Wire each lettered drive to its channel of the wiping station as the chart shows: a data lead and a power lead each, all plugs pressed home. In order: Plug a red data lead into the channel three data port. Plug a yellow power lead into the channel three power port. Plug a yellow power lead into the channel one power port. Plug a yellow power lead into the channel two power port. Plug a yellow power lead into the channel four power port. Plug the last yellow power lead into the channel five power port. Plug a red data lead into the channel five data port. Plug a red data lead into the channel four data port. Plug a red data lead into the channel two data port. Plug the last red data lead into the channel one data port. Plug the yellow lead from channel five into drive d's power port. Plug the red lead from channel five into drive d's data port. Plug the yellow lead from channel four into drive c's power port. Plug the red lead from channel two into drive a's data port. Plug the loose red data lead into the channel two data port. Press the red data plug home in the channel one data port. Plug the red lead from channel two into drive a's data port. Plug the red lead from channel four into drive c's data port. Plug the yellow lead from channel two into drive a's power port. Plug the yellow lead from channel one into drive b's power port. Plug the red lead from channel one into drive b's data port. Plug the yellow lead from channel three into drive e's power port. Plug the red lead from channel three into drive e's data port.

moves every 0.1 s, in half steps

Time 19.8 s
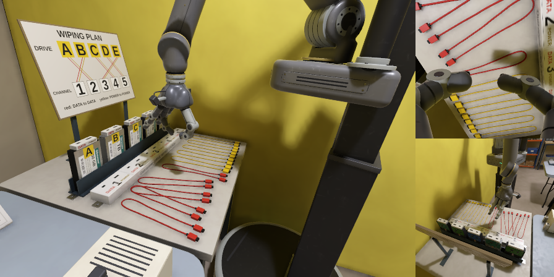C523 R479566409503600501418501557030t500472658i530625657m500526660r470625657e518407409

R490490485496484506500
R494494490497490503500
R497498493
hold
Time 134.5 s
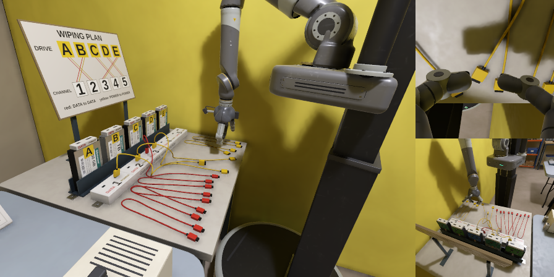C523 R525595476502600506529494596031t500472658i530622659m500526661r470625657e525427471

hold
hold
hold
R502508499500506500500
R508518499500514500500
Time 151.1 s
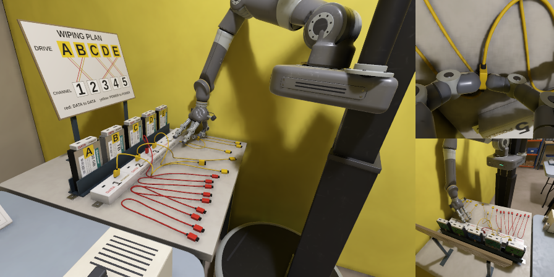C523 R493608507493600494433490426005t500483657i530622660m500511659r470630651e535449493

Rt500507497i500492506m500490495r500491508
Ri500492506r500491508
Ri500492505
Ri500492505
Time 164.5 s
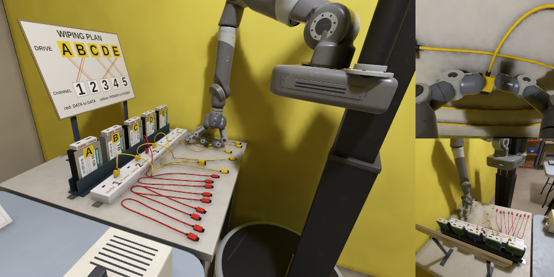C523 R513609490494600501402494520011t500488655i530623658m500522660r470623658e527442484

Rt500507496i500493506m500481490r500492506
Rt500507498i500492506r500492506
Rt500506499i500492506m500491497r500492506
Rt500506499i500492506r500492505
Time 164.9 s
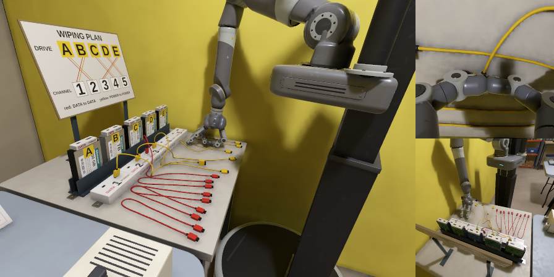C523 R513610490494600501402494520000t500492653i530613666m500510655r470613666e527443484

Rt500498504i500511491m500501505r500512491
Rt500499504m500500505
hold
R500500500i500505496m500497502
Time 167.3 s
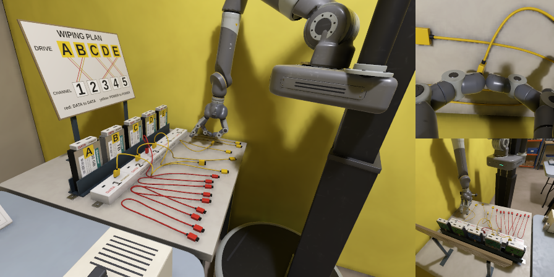C523 R513597490494600501402494520000t500488657i530600675m500511659r470598675e531430480

Rt500505497i500508495m500492495r500511495
Rt500498501i500519487m500503502r500519487
Rt500500502i500521485m500501503r500520485
Rm500500503
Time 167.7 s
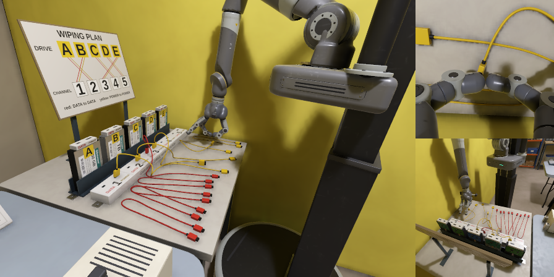C523 R513597490494600501402494520000t500488657i530617663m500511659r470617663e531430480

Rt500495501m500504501
R500504500t500487500m500511500
R500510500t500488500
R500516500
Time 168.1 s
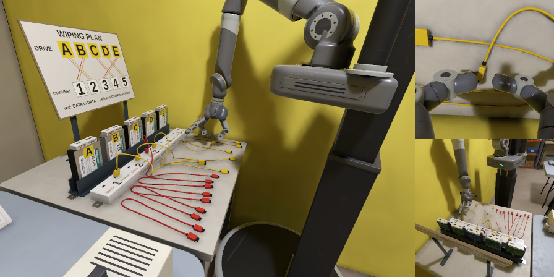C523 R513598490494600501402494520019t500478658i530625657m500520660r470624657e531431480

R500516500
R500510500t500499500
hold
R500500500t500501500m500499499
hold
Rm500499500
hold
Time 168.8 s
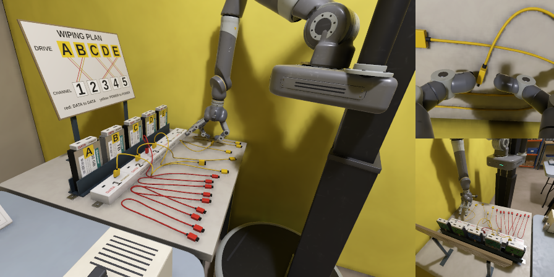C523 R513600490494600501402494520021t500477658i530625657m500521660r470624657e530433481

hold
R504502499500504500500
R511504500500512500500
R522510500500524500500
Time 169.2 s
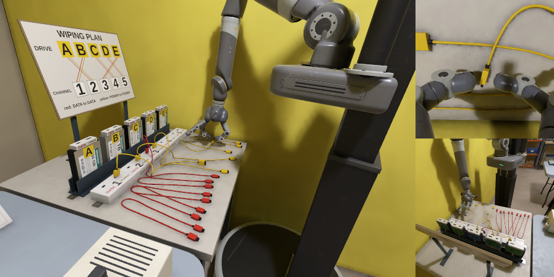C523 R514601489494600501403494524021t500477658i530625657m500521660r470624657e530434481

R530516499500536500500
R525520497500530500500
R512522498500514500500
R503518501
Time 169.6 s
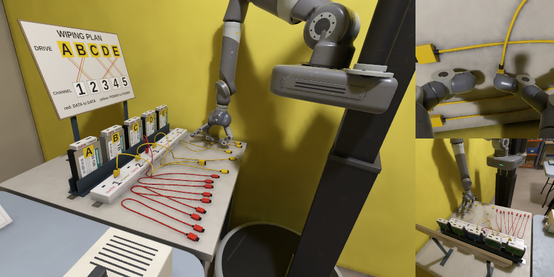C523 R519605489494600502410494543020t500477658i530625657m500521660r470624657e531437485

R499512503
R497506503m500501501
R493502505m500502502
R490502506m500503503
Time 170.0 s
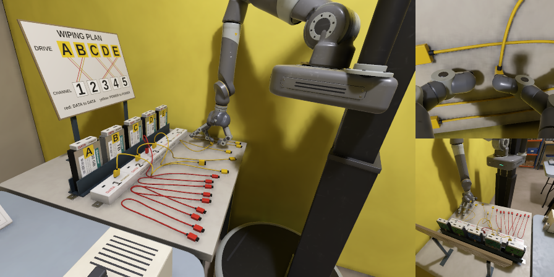C523 R518606490494600502410494543019t500477658i530625657m500519658r470624657e531438485

R490502506
R488502507m500504503
R486502508
R488504507m500505504
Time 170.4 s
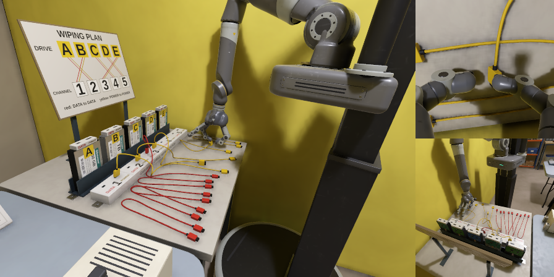C523 R515605491494600503410494543019t500477658i530625657m500519658r470624657e530438484

R490508506m500505504
R490510506m500504503
R490506506m500499500
R491506504m500498498
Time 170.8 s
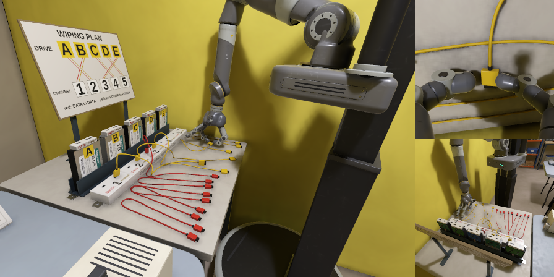C523 R513607493495600502410494543023t500477658i530625657m500523662r470624657e528440483

R493508505
R493510505
R494510502
R494506502
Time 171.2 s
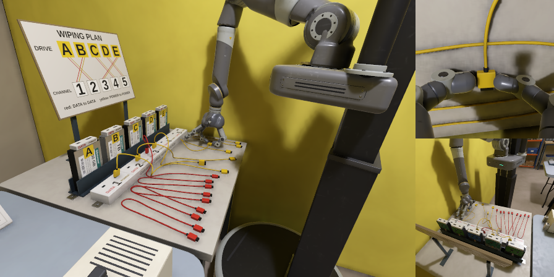C523 R511609493495600502410494543020t500477658i530625657m500521659r470624657e527442483

R496504501m500500501
R498504501
R500504500
Rm500503502
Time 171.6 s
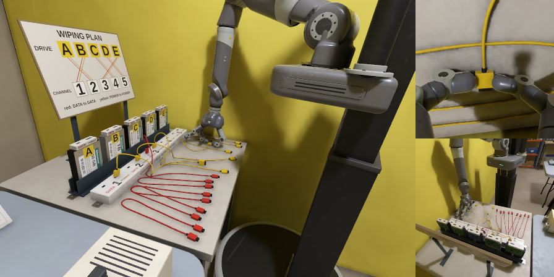C523 R511609494494600503410494543019t500477658i530625657m500519658r470624657e527443483

Rm500503503
Rm500504503
Rm500504504
R500502500m500505504
R500498500
R502494499m500505504
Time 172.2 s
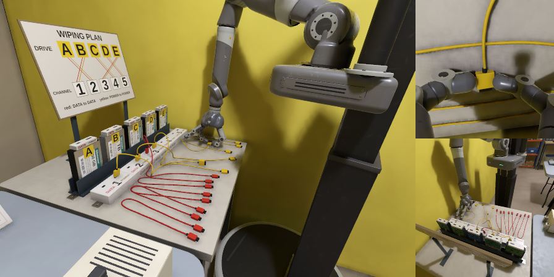C523 R511609494494600503410494543020t500477658i530625657m500521660r470624657e527442483

R502490499t500498500m500506503
R496478500t500495500m500504499
R491464499m500502498
R492464497m500500498
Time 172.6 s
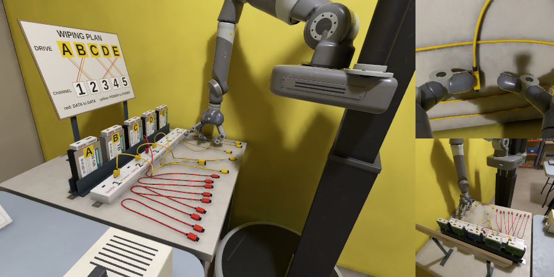C523 R510604493494600502410494543029t500474657i530625657m500526661r470624657e527438481

R493474498
R496486500
hold
hold
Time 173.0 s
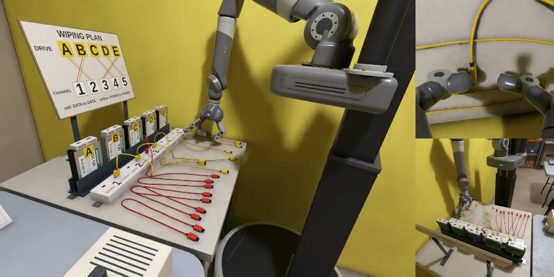C523 R509600493494600502410494543030t500473658i530625657m500526660r470624657e527434479

hold
hold
hold
hold
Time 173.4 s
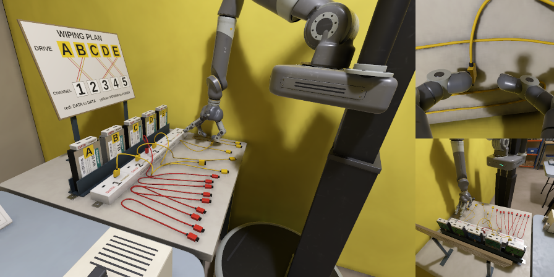C523 R509600493495600502410494543030t500472658i530625657m500526660r470624657e527434479

hold
R506500498500498500500t500502500m500498499
R511502496500496500500m500497499
R523504493500494500500t500506498i500496503m500492496r500496504
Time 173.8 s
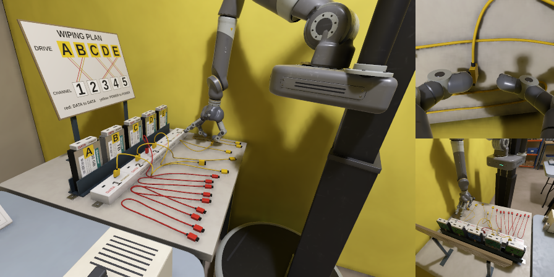C523 R510601493494600502409494541027t500474658i530625657m500524660r470624657e528434480

R533508491500490500500t500501500i500499500m500498500r500501500
R537510490500488500500t500505498i500497503m500493497r500496503
R537512490500490500500t500501501i500503498m500501502r500501499
R523518493500494500500t500502499i500500501m500496499r500501499
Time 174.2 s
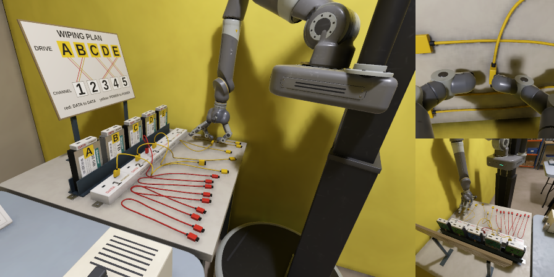C523 R518603491494600502406494534018t500477657i530623658m500518658r470619662e532436484

R507520497t500498501i500502498m500502502r500505495
R500516500t500499501m500502502r500505496
R496508501
R493502503m500503502
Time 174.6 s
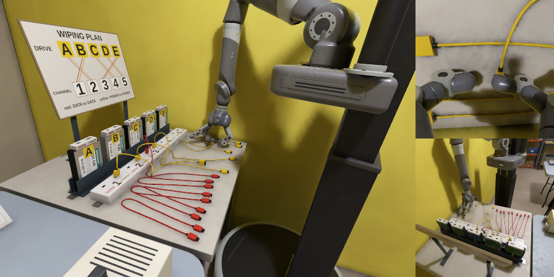C523 R519606490494600502406494533019t500476658i530625657m500518658r470622660e531438485

R489502504m500504502
R489500504m500504503
R487500505
R487502505m500504503
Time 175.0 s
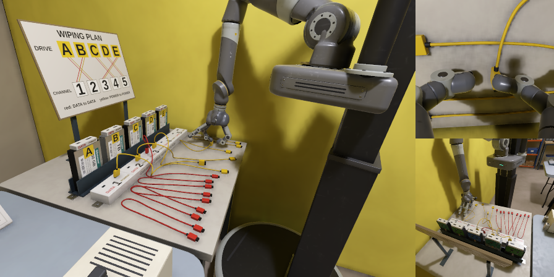C523 R516605491494600502406494533020t500476658i530625657m500519658r470623659e530438484

R487504505m500505504
R487506505
R489508504m500506504
R491512504m500504503
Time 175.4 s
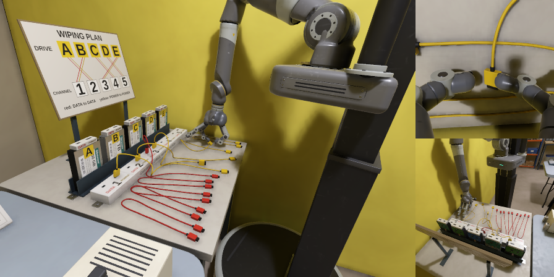C523 R514606492494600502406494533024t500476658i530625657m500523662r470623659e529439483

R489508504m500499499
R491506504m500497498
R492508501
R492510501
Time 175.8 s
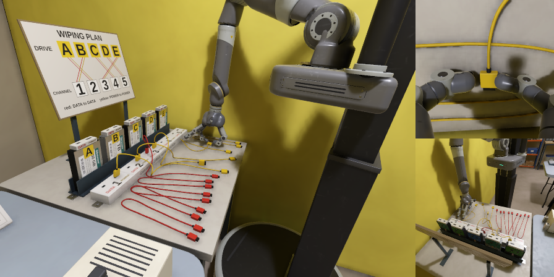C523 R512608493494600502406494533022t500476658i530625657m500522660r470623659e527441483

R493508503
R496506501
R498506501
hold
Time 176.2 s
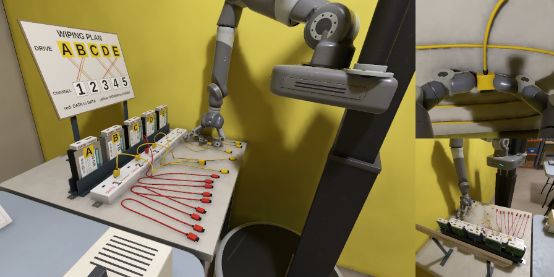C523 R510609493494600502406494533020t500476658i530625657m500520658r470623659e526443483

Rm500502502
hold
Rm500503503
hold
R502504499m500504504
R502506499t500504500m500499503r500502498
Rt500505500m500497502
Rt500505500m500497502
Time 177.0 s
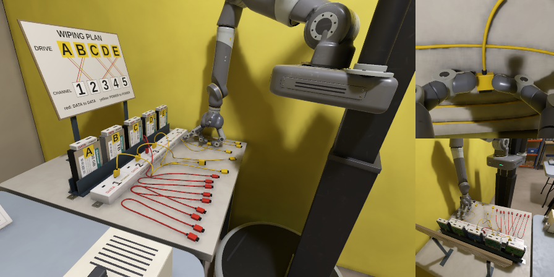C523 R510609493494600502406494533016t500479658i530625657m500518658r470623659e527443483

Rt500499500m500497502
Rt500499500m500497502
Rm500497502
Rm500497502
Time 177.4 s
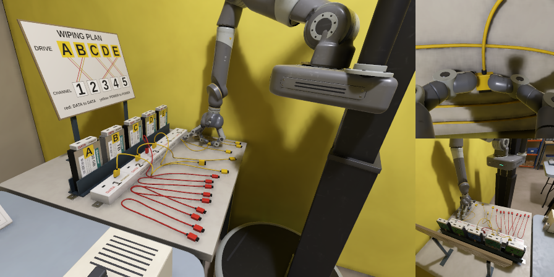C523 R510609493494600502406494533012t500479658i530625657m500514658r470622659e526443483

Rm500497502
Rm500497502
Rm500497502
Rm500497502
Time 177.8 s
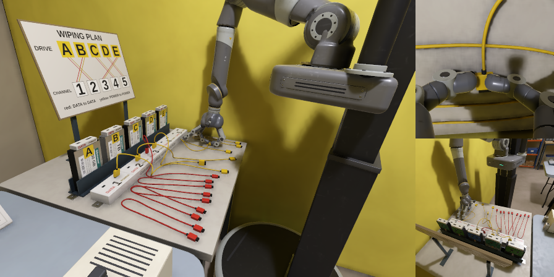C523 R510609493494600502406494533008t500478658i530625657m500510658r470622659e527443483

Rm500497502
Rt500502500m500500502
Rt500505498i500497502m500498500r500501499
R504504499i500494505r500499500
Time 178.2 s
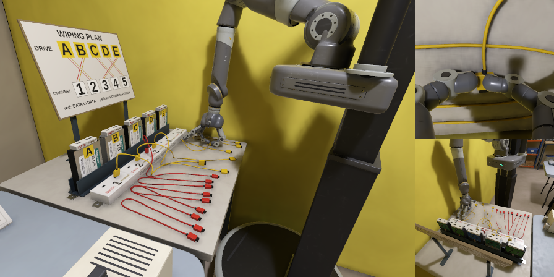C523 R510609493494600502406494533004t500480658i530623658m500507658r470622660e527443483

R502494499t500505498i500494505m500498500r500499501
R500480500m500498500
R500458500t500504499i500495504m500497499r500501499
R500442500t500504499i500495504m500496499r500499501
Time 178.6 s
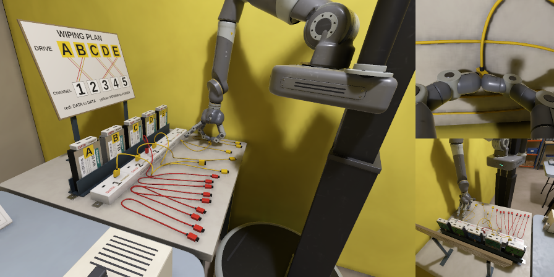C523 R510603493494600502406494533000t500484657i530617663m500505658r470620662e528438482

R500450500t500503501i500507494m500501502r500505495
R500470500t500504501
Rt500505501r500504496
Rt500505500m500500501
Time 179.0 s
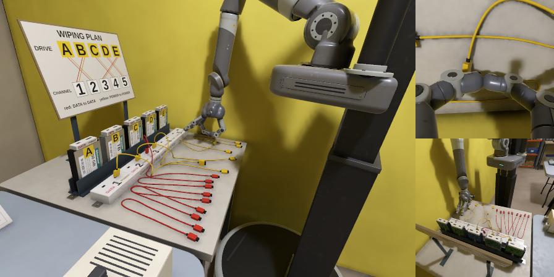C523 R510597493494600502406494533000t500487659i530624657m500507660r470620661e529431479

R500500500t500503498i500500501m500495498r500504497
Ri500493506m500496498r500498502
Rr500497503
Ri500494505
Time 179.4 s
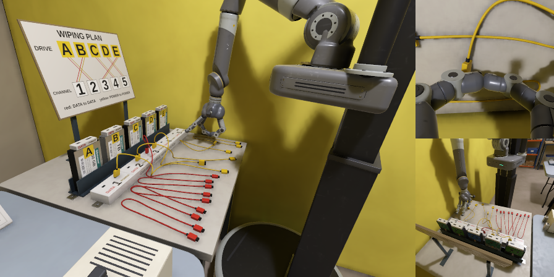C523 R510597493494600502406494533000t500487658i530615665m500507660r470619662e529431479

Rt500502499r500497502
Rt500501499i500503498r500498501
Rm500498499r500497502
Rr500495503
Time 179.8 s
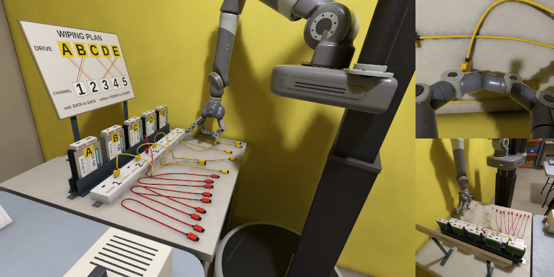C523 R510597493494600502406494533000t500487658i530616665m500507660r470616664e529431479

Rr500495503
R504502499500504500500t500501499i500501499m500499499r500497502
R509506495500510500500t500496499i500503497m500505500r500505497
R513510490500516500500t500491499i500507494m500512500r500511492
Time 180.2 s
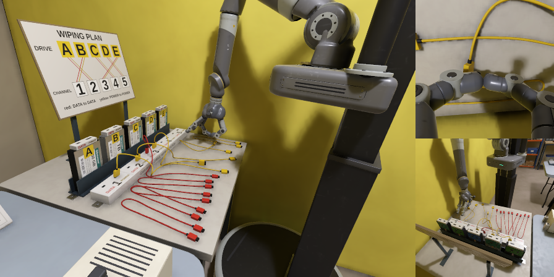C523 R511598493495600502407494537000t500486658i530617664m500508660r470613666e529432479

R515512488500518500500t500490500i500508493m500514501r500512491
R511510489500514500500
R505506496m500505500
R502502499500502500500t500499500
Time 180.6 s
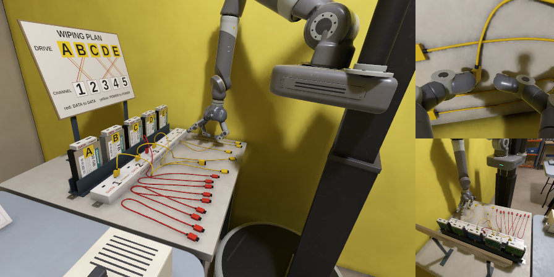C523 R514600491495600503411494546021t500477658i530625657m500521660r470624658e529433480

hold
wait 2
R504502499
R511504496
R523508493500502500500
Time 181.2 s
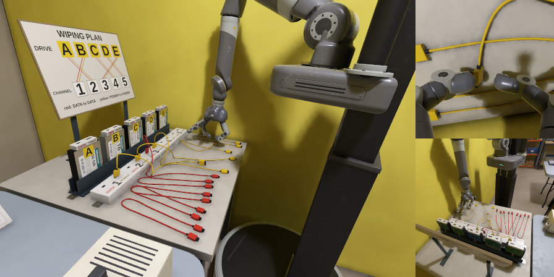C523 R515600490495600503411494546021t500477658i530625657m500521660r470624657e529433481

R531512492
R532516490500502500500
R529520491
R519520493
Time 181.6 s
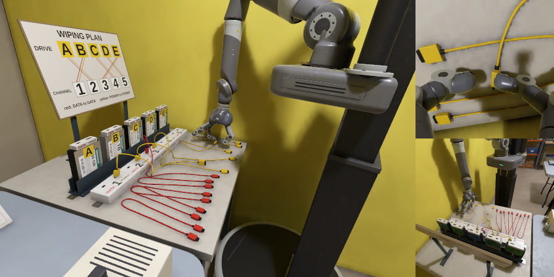C523 R521604488495600503412494547021t500477658i530625657m500521660r470624657e532436485

R506518498
R498512501
R496506501
R493502505
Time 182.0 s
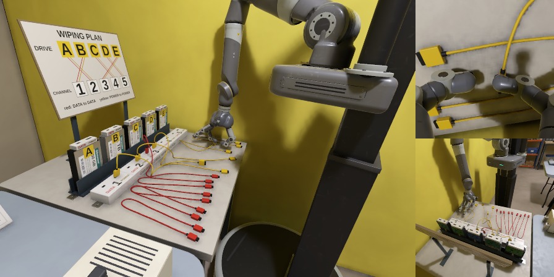C523 R522606488494600503412494547019t500477658i530625657m500519658r470624657e532438486

R490500506m500502503
R490498506m500502503
R490498506m500502503
R488498507m500503503
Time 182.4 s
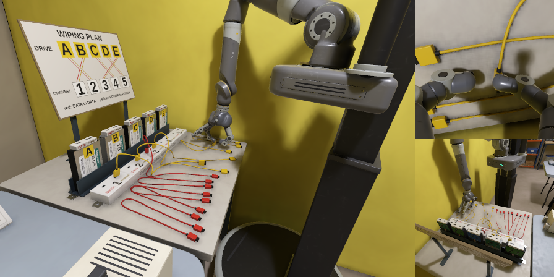C523 R520605489495600503412494547020t500477658i530625657m500520659r470624657e531438485

R488500507m500503503
R488502507
R490504506m500504503
R490508506
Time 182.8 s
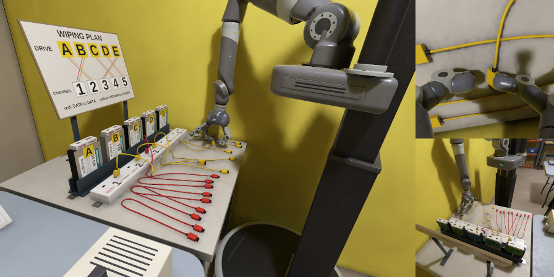C523 R517605491495600503412494547021t500477658i530625657m500521661r470624657e530438484

R489508504
R489504504
R490506506m500499498
R491508505m500498498
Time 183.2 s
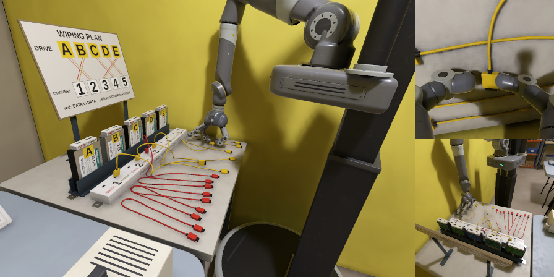C523 R515607492495600503412494547023t500477658i530625657m500523662r470624657e528440483

R493510505
R495510504
R494510502
R494508502
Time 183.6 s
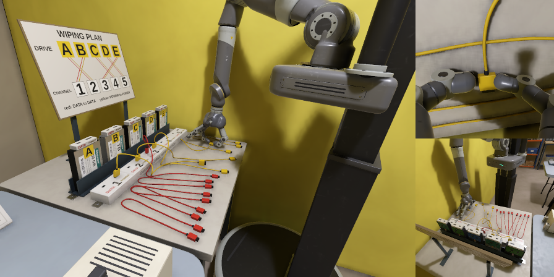C523 R513609493495600503412494547021t500477658i530625657m500521660r470624657e527442484

R496508501
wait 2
Rm500503503
hold
Rt500504500m500499503
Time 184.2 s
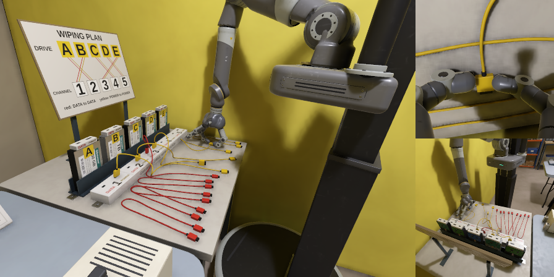C523 R513610493495600503412494547019t500477658i530625657m500519658r470624657e527443484

Rt500505500m500498502
Rt500505500m500497502
Rt500499500m500497502
Rm500497502
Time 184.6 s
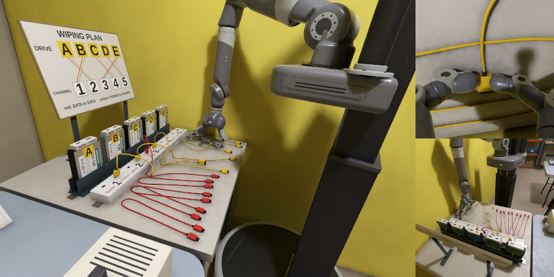C523 R513609493495600503412494547013t500479658i530625657m500515658r470624657e527442484

Rm500497502
Rm500497502
Rm500497502
Rm500497502
Rm500497502
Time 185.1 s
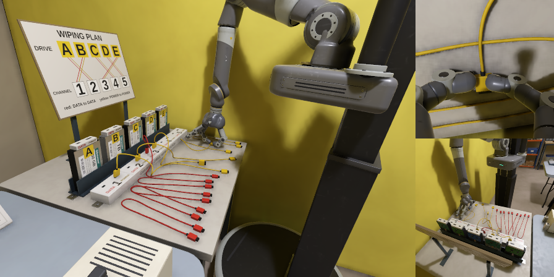C523 R513609493495600503412494547010t500477658i530625657m500510658r470624657e527442484

Rm500497502
Rm500497502
Rt500504499i500499501m500499500
Rt500505498i500496504m500499499r500498502
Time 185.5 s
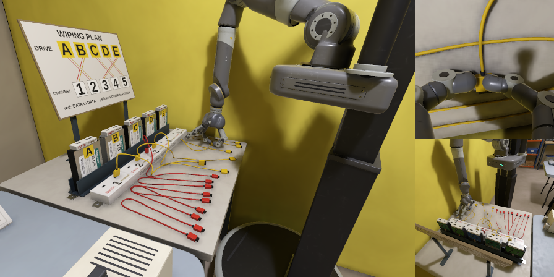C523 R513609493495600503412494547007t500478658i530625657m500507658r470624657e527442484

Rt500506498i500494505m500498499r500497503
Rr500496503
Rm500499501
R498504501i500497502m500499501r500498502
